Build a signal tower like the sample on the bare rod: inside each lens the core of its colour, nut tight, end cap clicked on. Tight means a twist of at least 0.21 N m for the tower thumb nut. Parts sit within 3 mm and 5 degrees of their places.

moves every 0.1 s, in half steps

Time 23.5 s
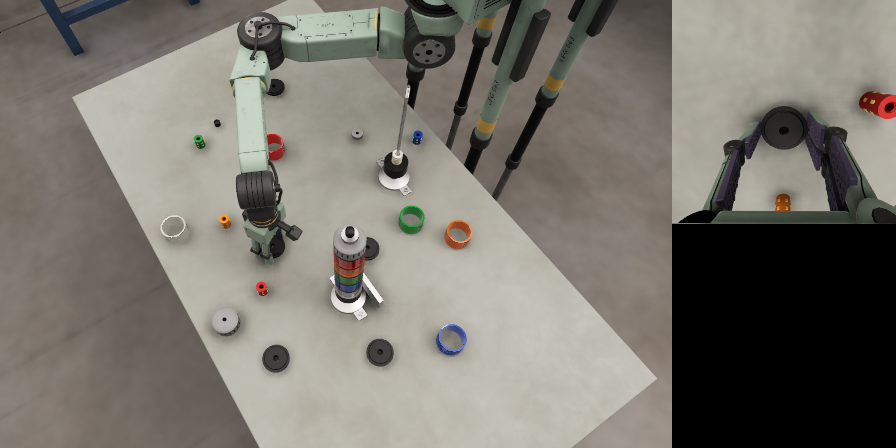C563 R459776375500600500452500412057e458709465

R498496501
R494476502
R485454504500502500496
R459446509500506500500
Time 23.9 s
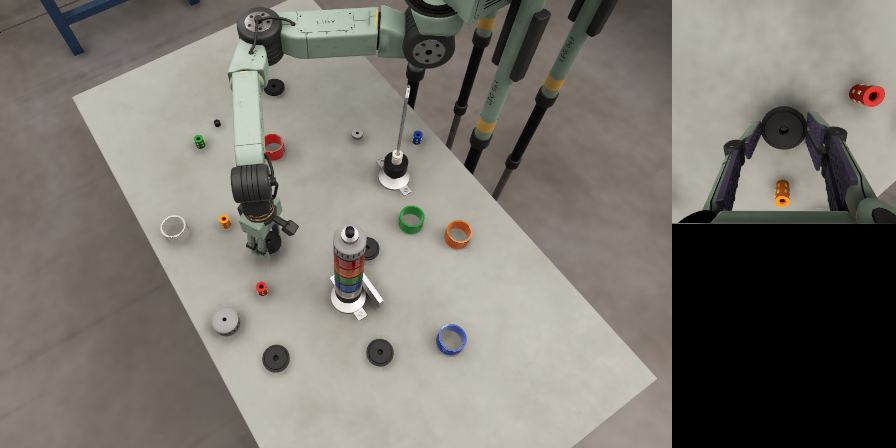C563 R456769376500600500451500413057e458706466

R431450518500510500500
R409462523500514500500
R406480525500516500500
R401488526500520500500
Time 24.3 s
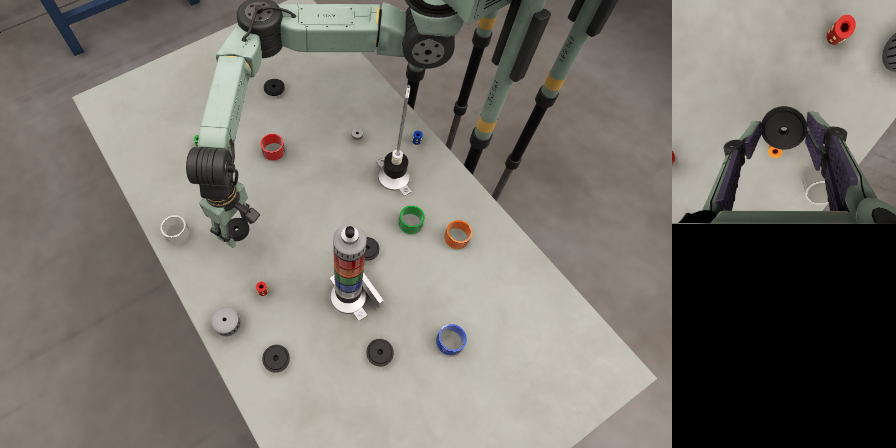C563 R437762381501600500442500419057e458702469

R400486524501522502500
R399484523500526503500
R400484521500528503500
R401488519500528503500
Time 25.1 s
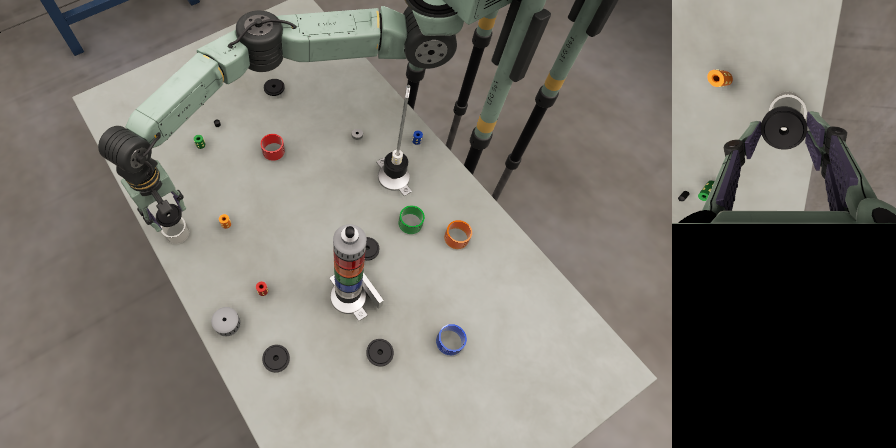C563 R400760389501600500419501442057e459701458

R487514500
R496510501501502502500
R498506501
hold
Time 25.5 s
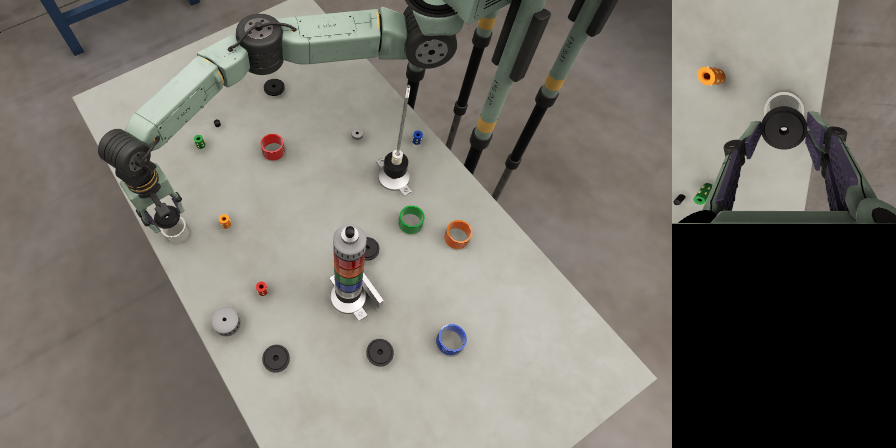C563 R399762389500600500418500443057e459702457

hold
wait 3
R505506491
R511512484
R511518484
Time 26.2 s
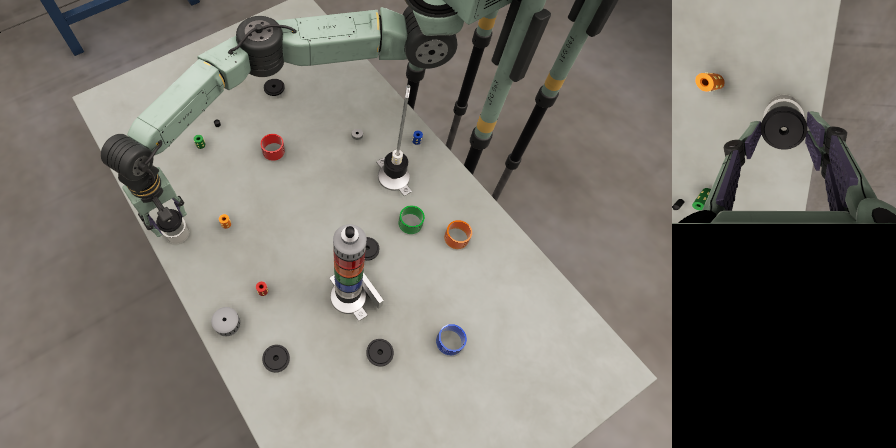C563 R401763387500600501418500443057e459703456

R507518489
R504516495
R502514499
R500510500
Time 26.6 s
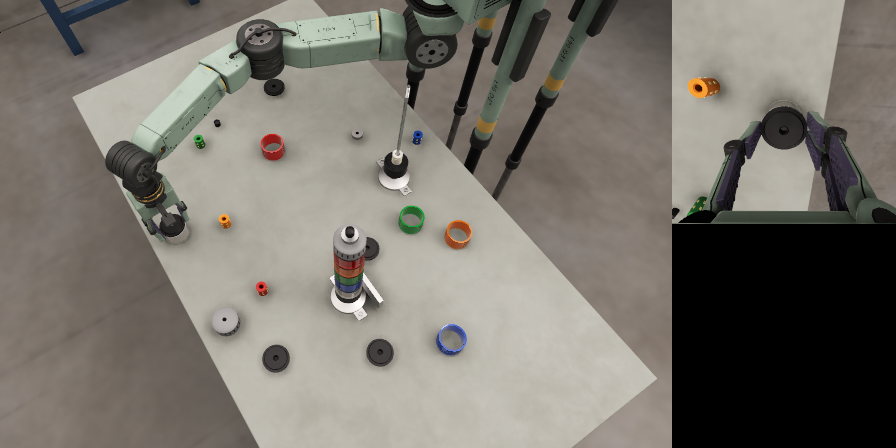C563 R401767386500600500418500443057e459705455

R500506500
hold
hold
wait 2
R500500500500500500523
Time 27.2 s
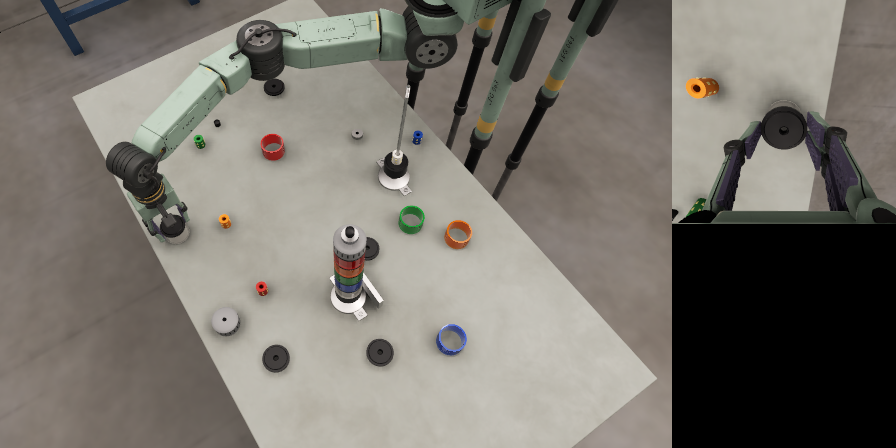C563 R401767386500600500418500443057e459705455

hold
hold
hold
hold
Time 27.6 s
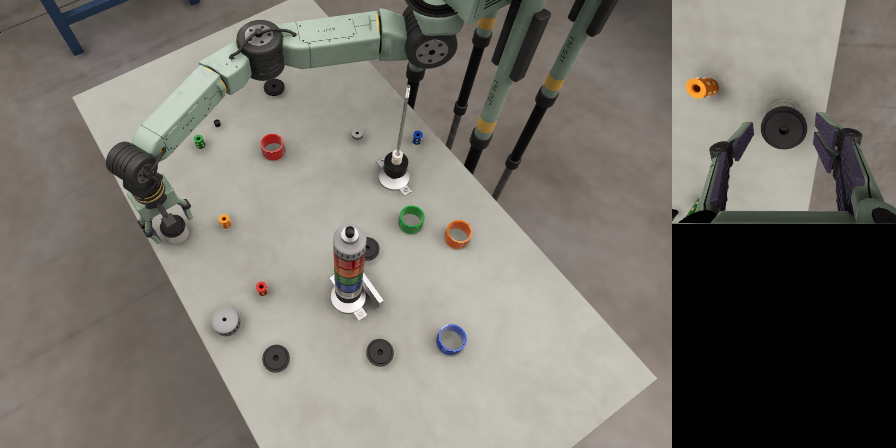C563 R401767386500600500418500443079e459705455

hold
R500502500497500500500
R500502500491504495500
R498504501484508489500
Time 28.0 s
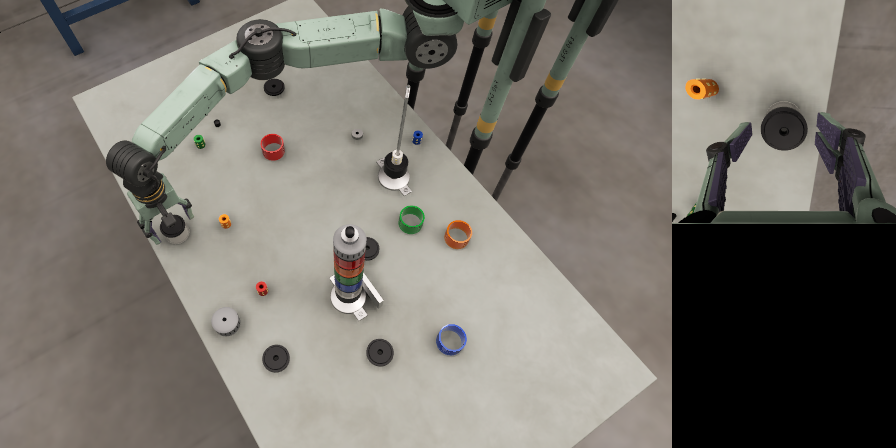C563 R401767386502600498417500444080e459706456

R498506501478512484500
R500510503472512484500
R500510503469514483500
R498508501469514483500
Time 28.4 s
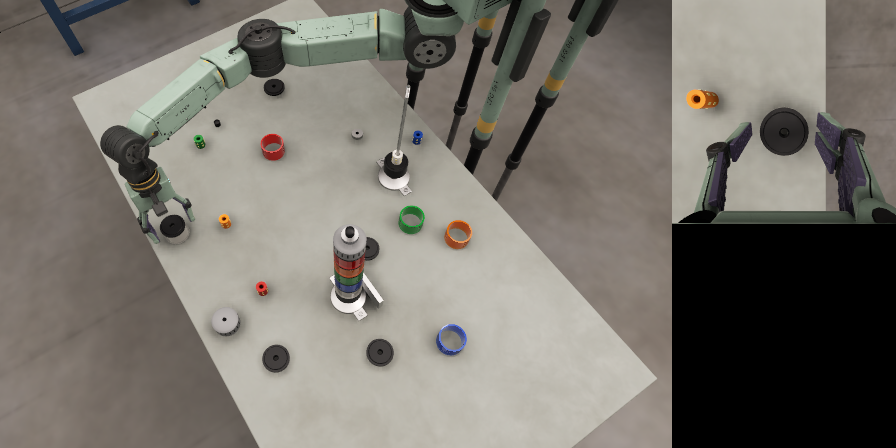C563 R401769386512597477412500452080e458711463

R498506501469514483500
R498508501468514484500
R500508503468514484500
R501508502469514486500
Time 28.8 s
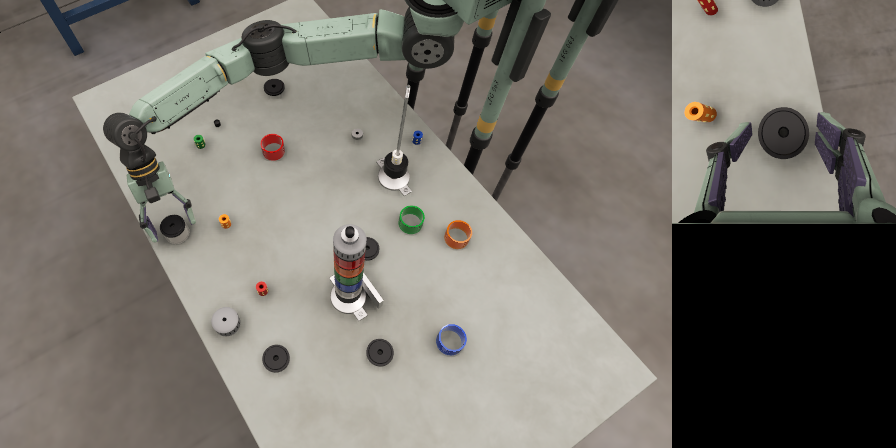C563 R401771386519587454408500461080e459719472

R500508503467514487500
R498506501469512489500
R498504501475510491500
R500502500484506495500
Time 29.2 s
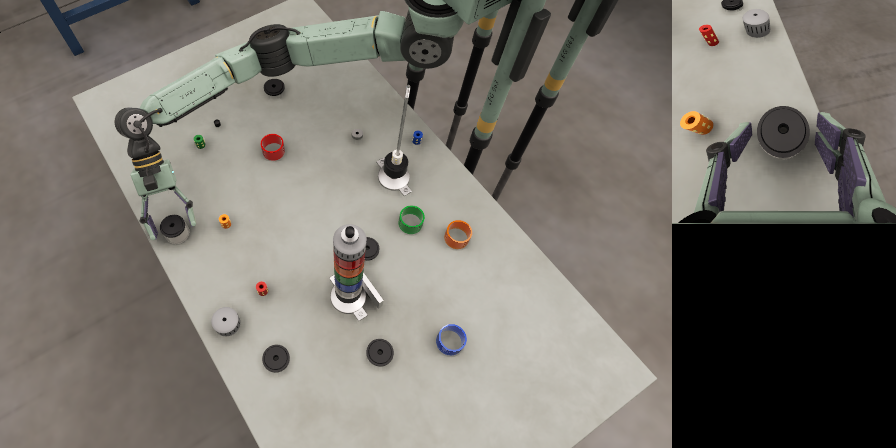C563 R401772387521573435405500470080e462729479

hold
hold
hold
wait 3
R502502499
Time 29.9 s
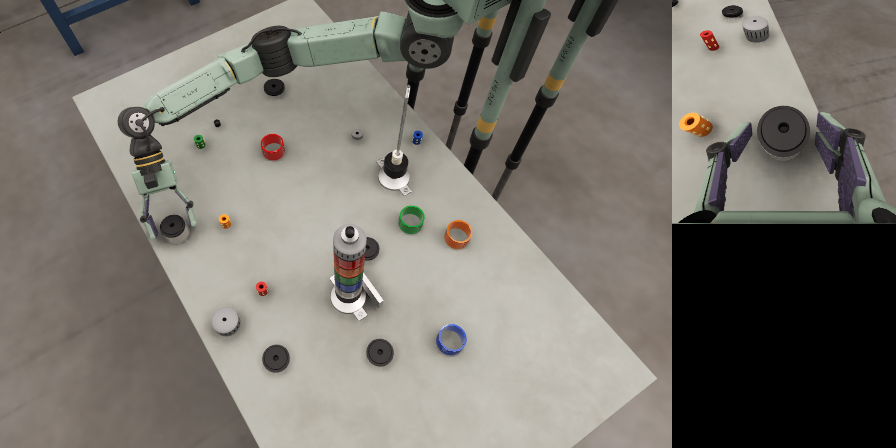C563 R401772387520571432404500471080e462730480

hold
hold
hold
R500500500500500500473
hold
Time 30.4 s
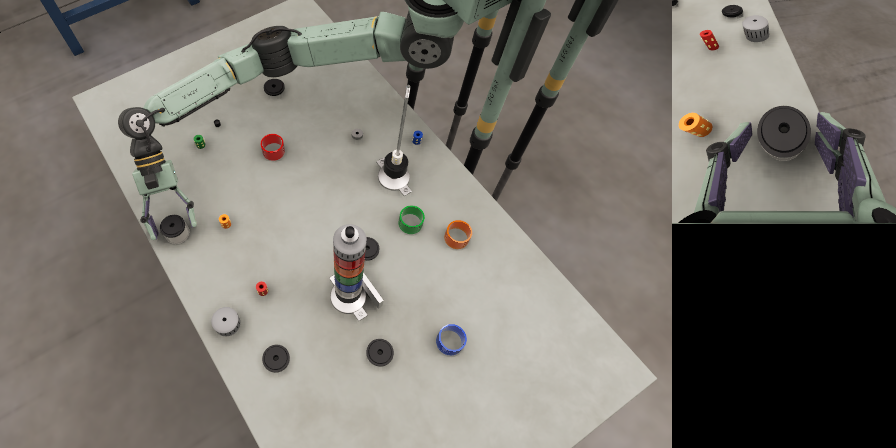C563 R401772387520571432404500471078e462730480

hold
hold
hold
hold
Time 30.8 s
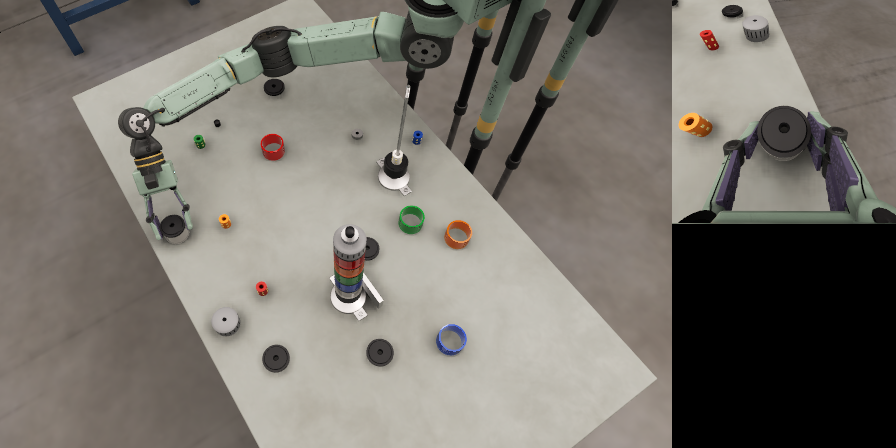C563 R401772387520571432404500471057e462730480

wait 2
R501492502500500500494
R502472506
R503446513
R505424529
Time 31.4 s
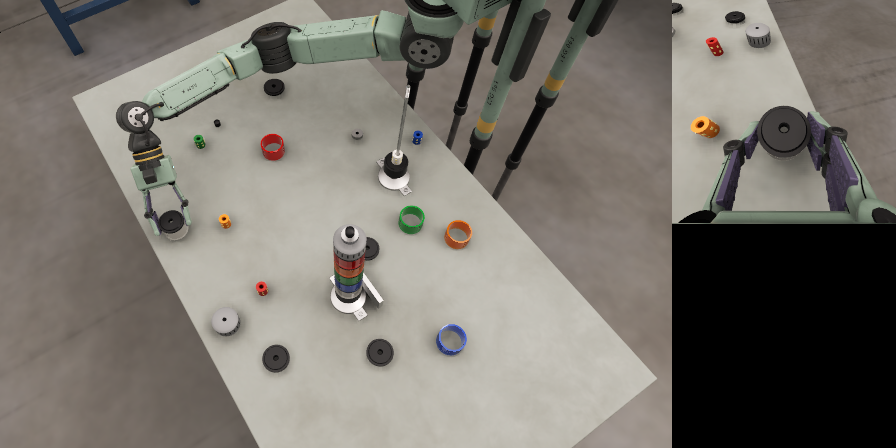C563 R401767388520571432404500471057e462728482

R507414542
R509416551
R511418557
R512422561
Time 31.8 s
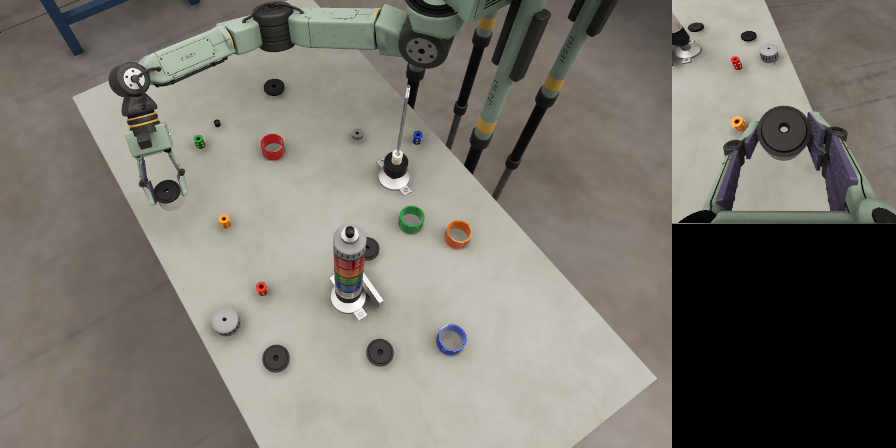C563 R403748399520571432404500471057e463721492

R511422567
R514426567
R514428567
R514428567
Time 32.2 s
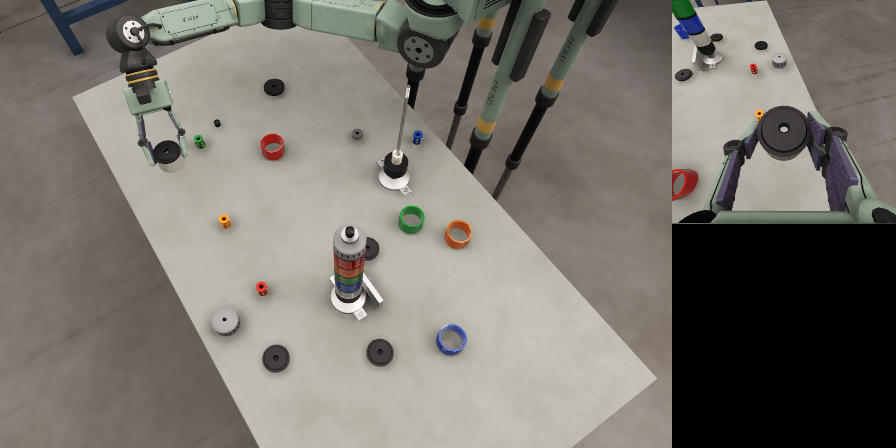C563 R406732413520571432404499471057e466714503

R517428571
R518428572
R518432572
R519432574
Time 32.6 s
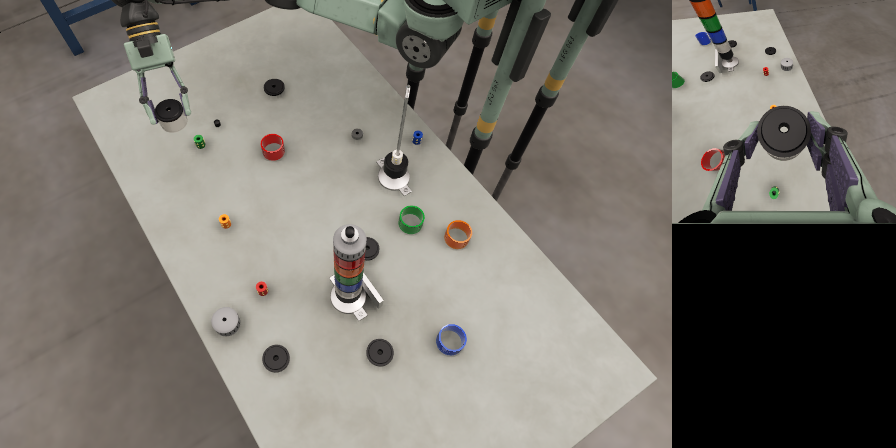C563 R410716429520571432404499471057e470708512

R520436568
R517448558
R513466540
R505484519
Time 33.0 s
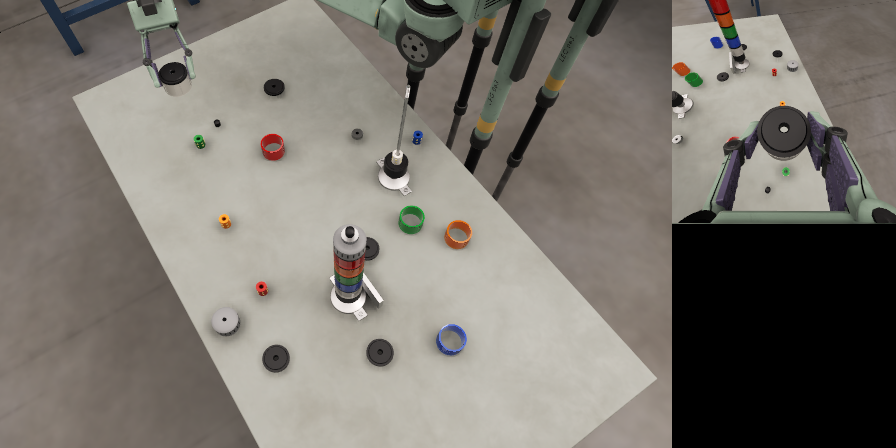C563 R414705441520571432404500471057e474703518

R501496504
hold
R500500500500502500500
R500500500
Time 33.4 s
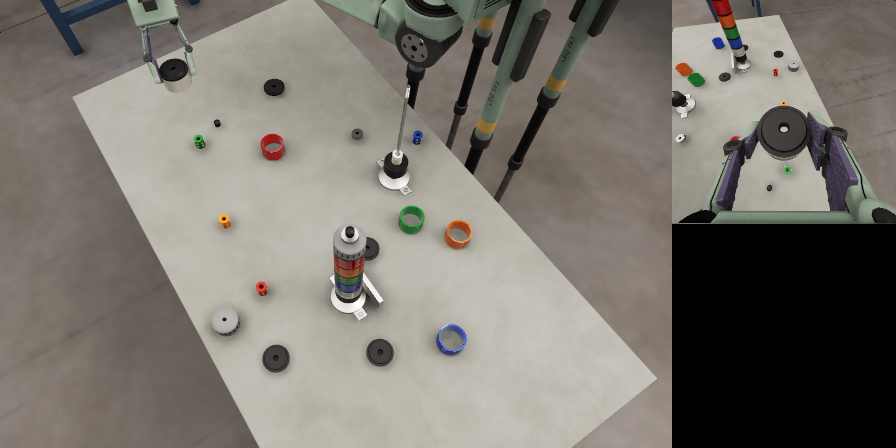C563 R414704442520571432404500471057e474702518

hold
B499501500
B498503500
B496506500
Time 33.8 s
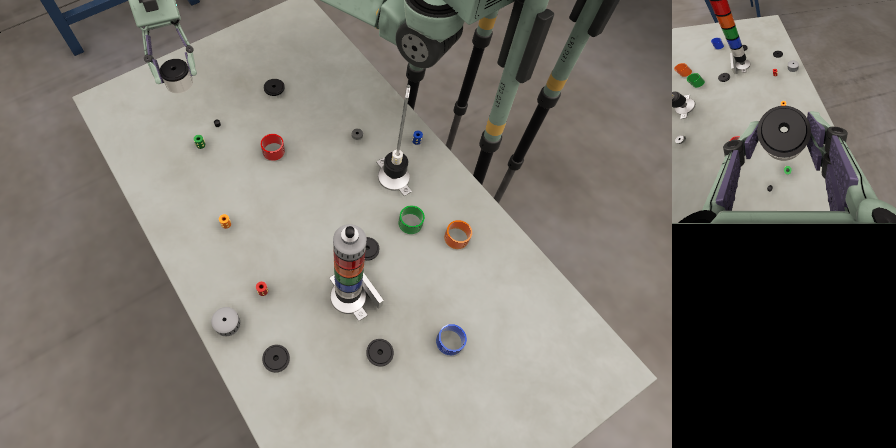C563 R415705442520571432404500472057e475703518

B493510500
B491515500
B489518500
B486522500
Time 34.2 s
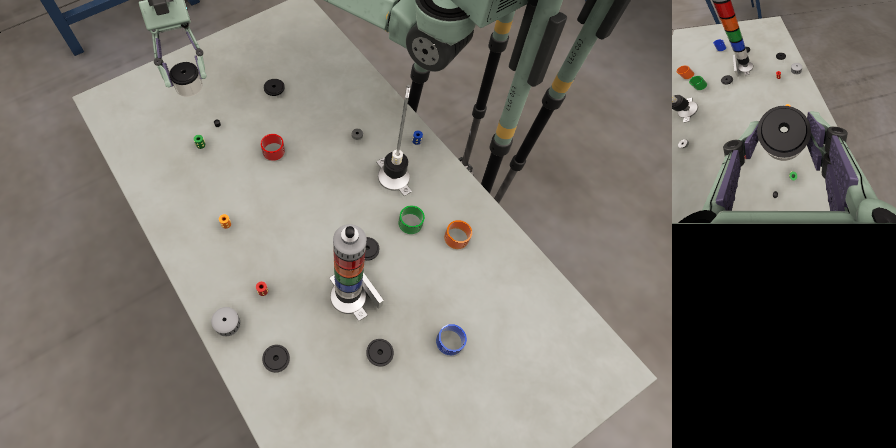C563 R421705439520571432404500472057e481703515

B483526500
B482529500
B480531500
B478534499
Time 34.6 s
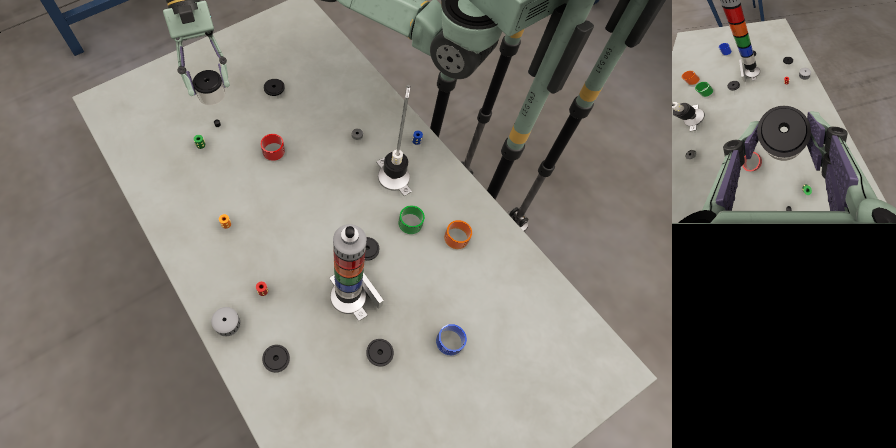C563 R434705432520571432404500472057e494703509

B476537499
B476539500
B474541500
B474541500
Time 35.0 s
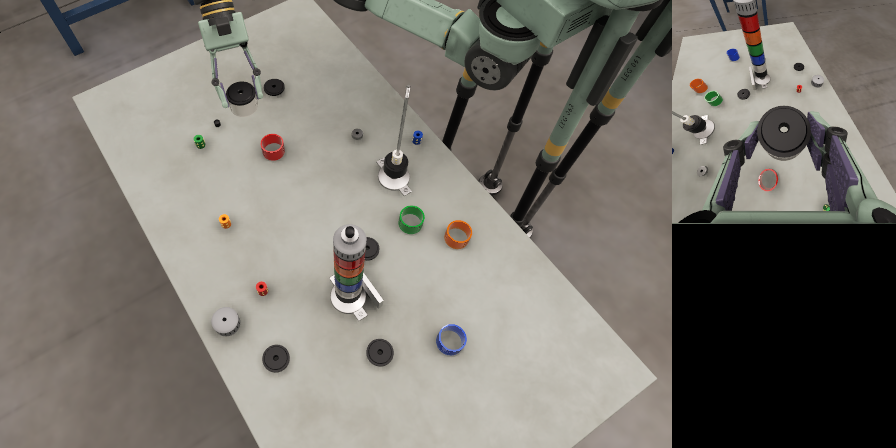C563 R452705424520571432404500472057e513703501

B473542500
B472544500
B472545500
B472544500
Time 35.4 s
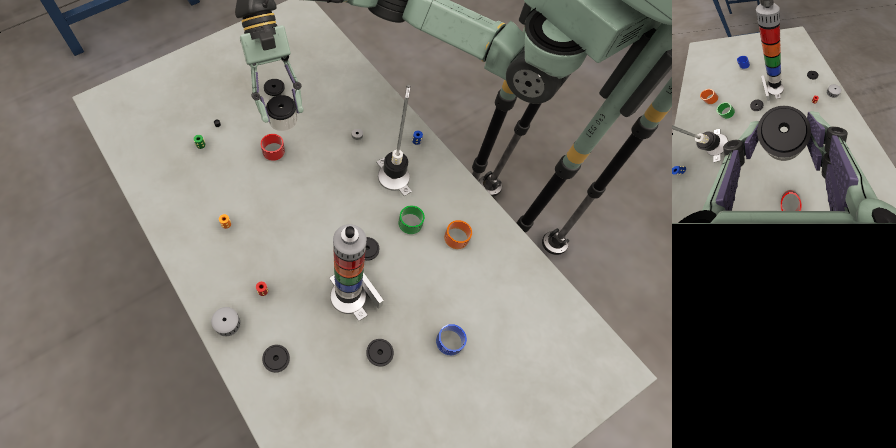C563 R473704414520571432404500472057e533703491

B472543499
B473542499
B474542500
B475540500
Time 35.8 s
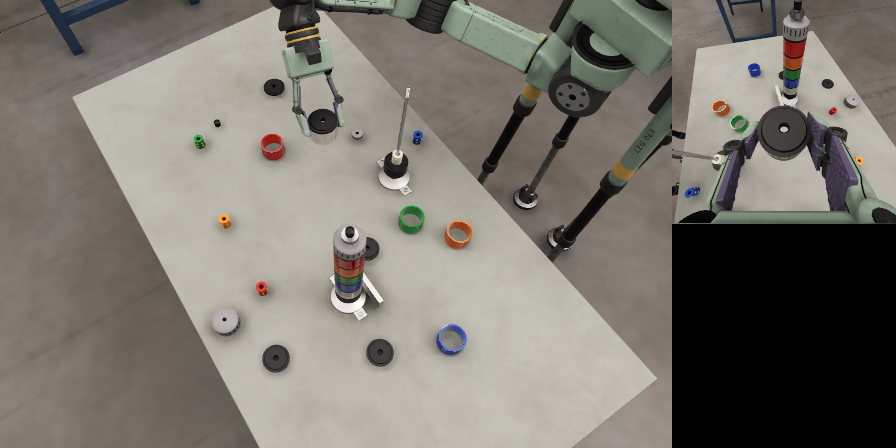C563 R493704405520571432404500472057e553703482

B476538500
B477536500
B478534500
B480531500
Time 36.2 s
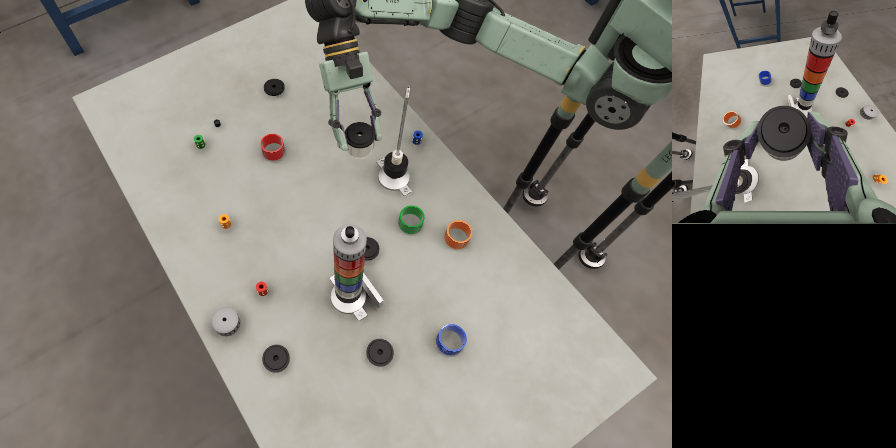C563 R510704397520571432404500472057e570703474

B482528499
B484525499
B486522500
B488518500
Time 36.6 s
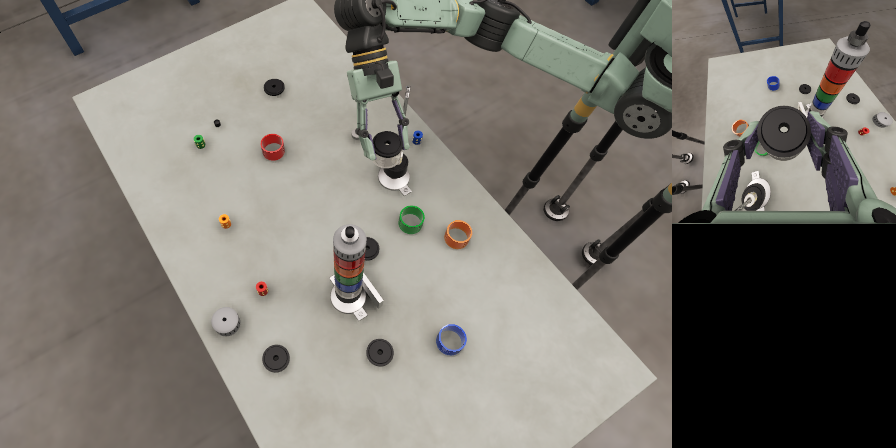C563 R522704392520571432404500472057e583703468

B491514500
B494510500
B496507500
hold
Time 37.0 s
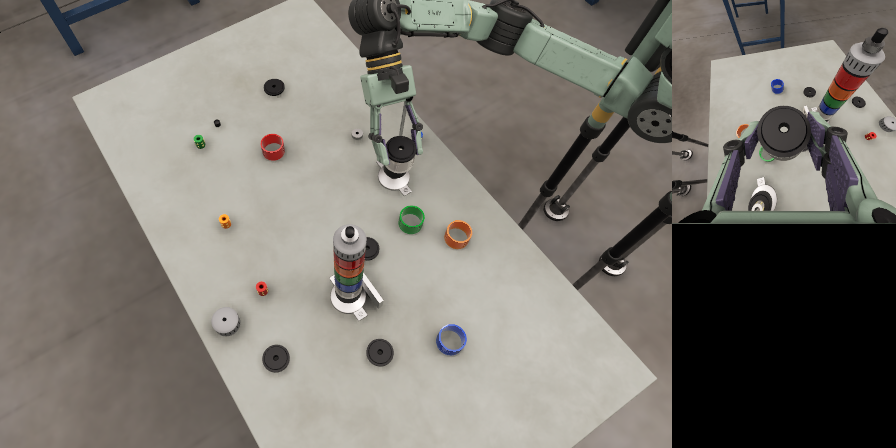C563 R527704389519571432404500472057e588703466

hold
hold
hold
hold
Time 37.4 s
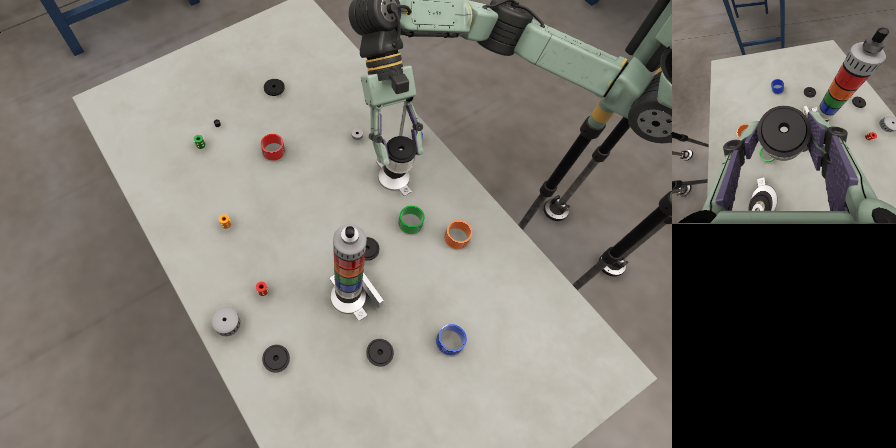C563 R527704390520571432404500472057e588703466

R501484514
R503466530500502500500
R505446549500504500500
R506436561500504500500
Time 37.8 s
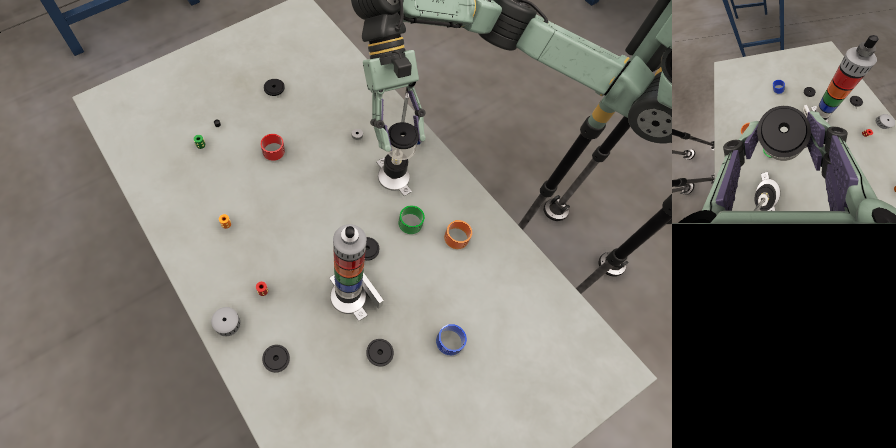C563 R528698396518571432403500474057e589699468

R509436567e522450518
R511440570502502499500e529442521
R514450577502504499500e535446526
R517466581e538458529
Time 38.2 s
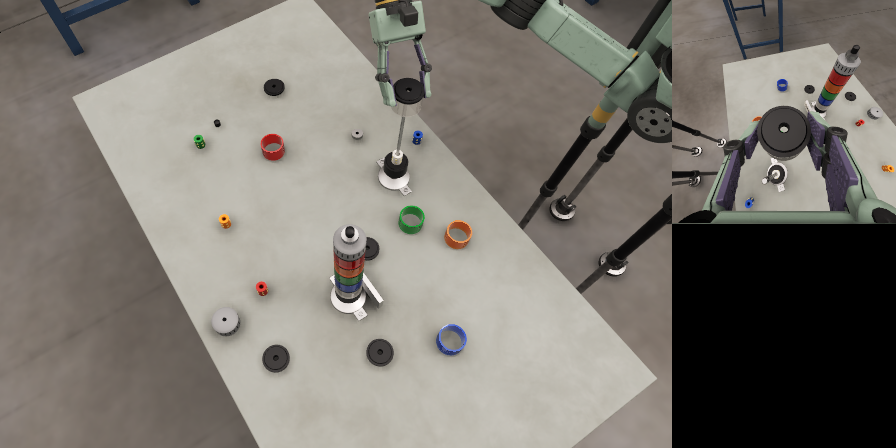C563 R530685411517571431403500476057e595688472

R517500571e536484533
R512534551e534500534
R504552528e526514528
R500548510
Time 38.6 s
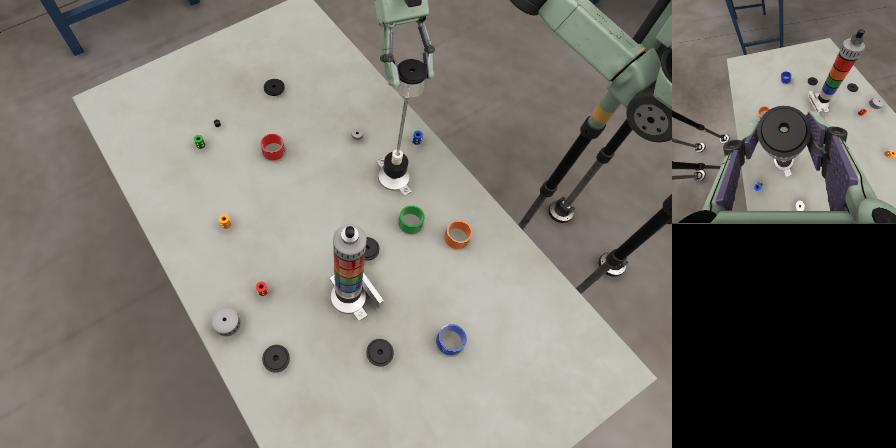C563 R533690422517571431403500476057e602687479

R500536500
R500524500
R500516500
R500510500
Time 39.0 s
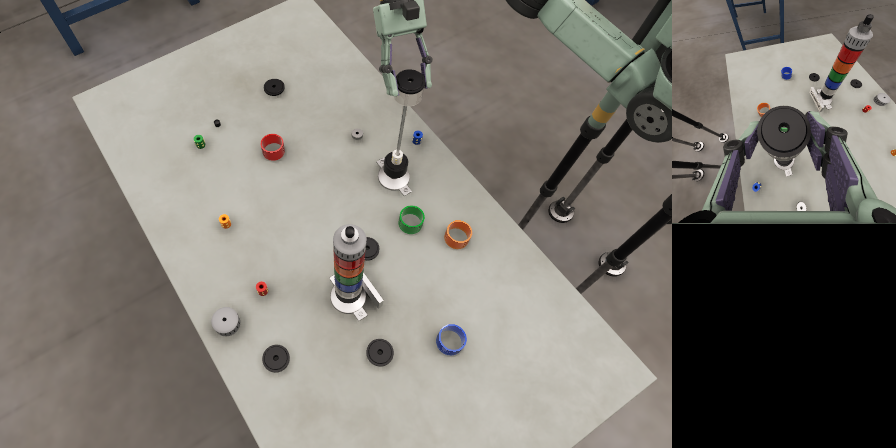C563 R533696422517571431403500476057e603690481

hold
R500502500
hold
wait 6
R497498500
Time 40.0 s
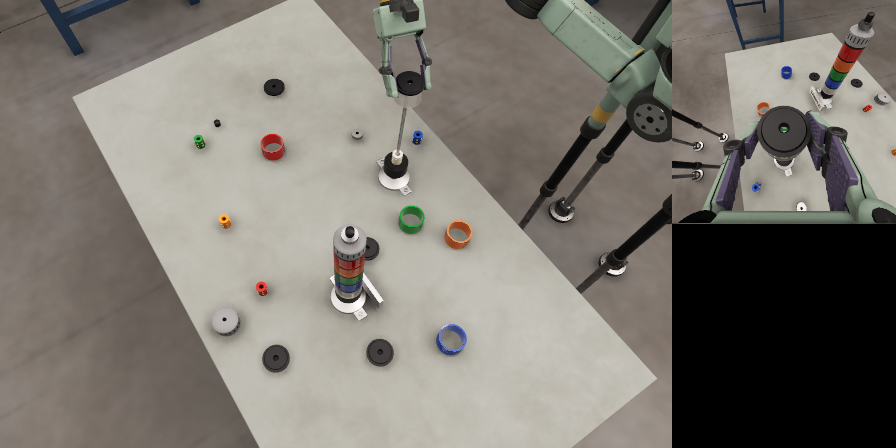C563 R533697422517571431403500476057e603691481

hold
hold
hold
R500504503
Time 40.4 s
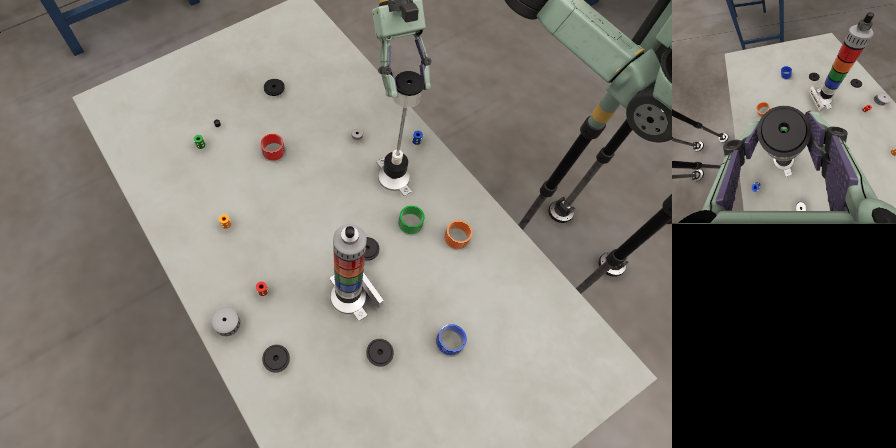C563 R533696422517571431403500476057e603691480

R500508503
R498510501
R500510500
R500508500
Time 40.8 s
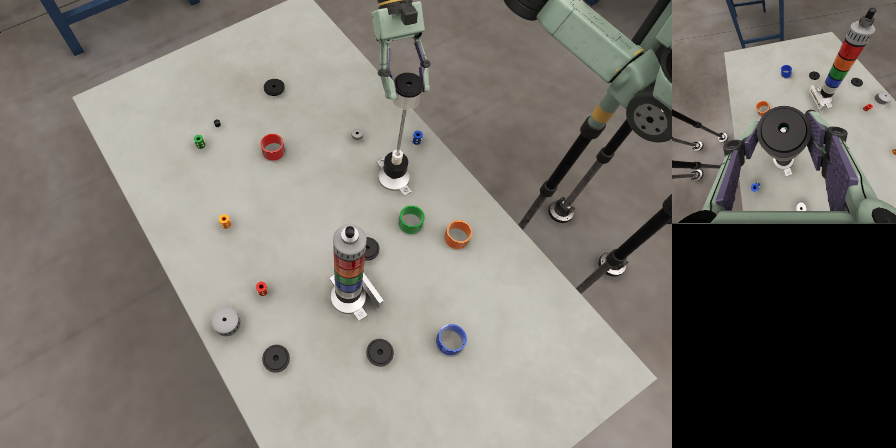C563 R532699423517571431403500476057e603692481

R500506500
hold
hold
hold
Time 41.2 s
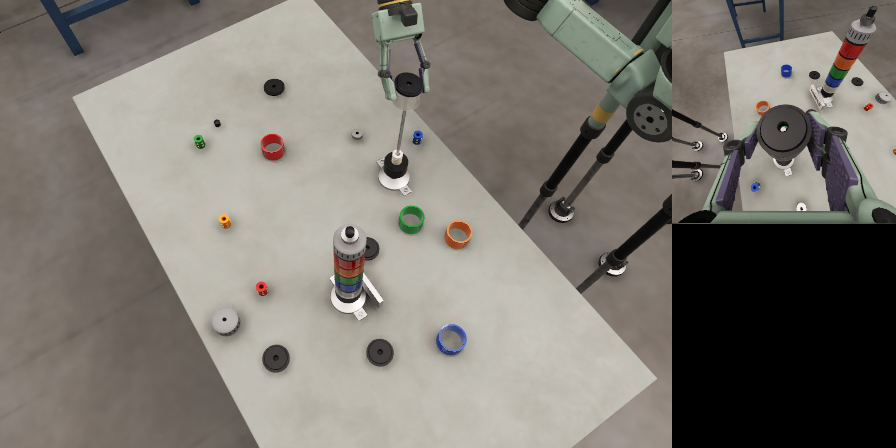C563 R533699423517571431403500476057e603692481

R500518500
R501538502
R500560503
R498574501
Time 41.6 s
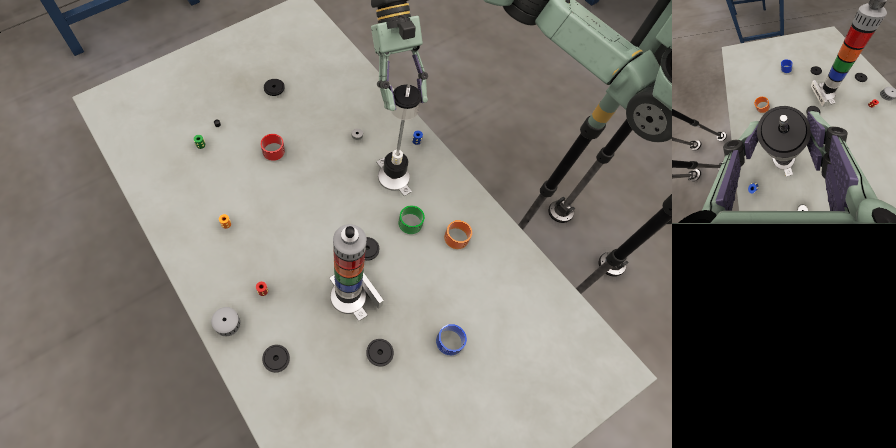C563 R532709423517571432403500476057e604697483

R500582500
R500582500e515542513
R500584500e513540513
R500582500
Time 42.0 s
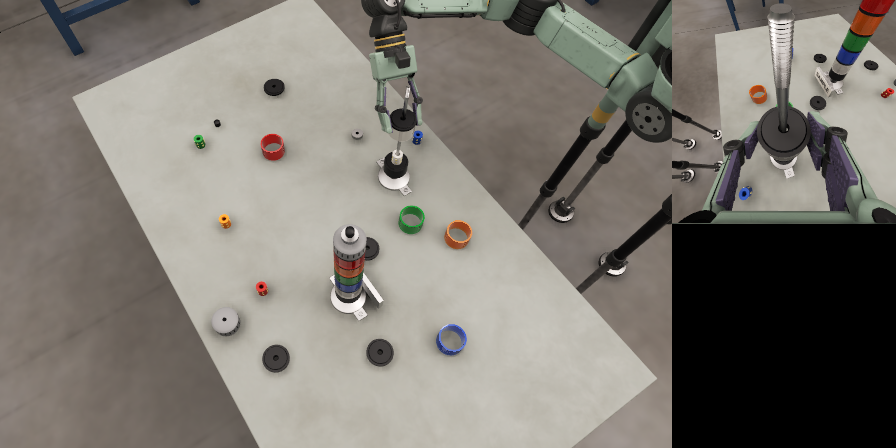C563 R532727423517571431403500476057e606707485

R500582500
R500582500
R501584502
R501580502
